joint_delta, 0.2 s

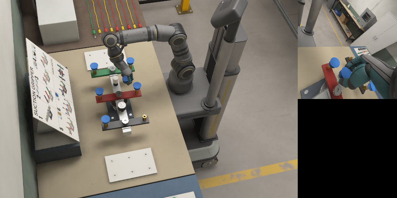R joints -9 8 -7 81 36 105 -108, 380 111 1021, 0 -1 -100, -43 90 -1, 19, tips 13 22 104, 20 54 105, 6 54 105. Torso joints 390. Base. Camera 602 1211 2491, -17 -54 -82, -97 23 5

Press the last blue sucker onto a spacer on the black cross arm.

R441488548517513444574485t501517494i499490497m499491496 B500500500
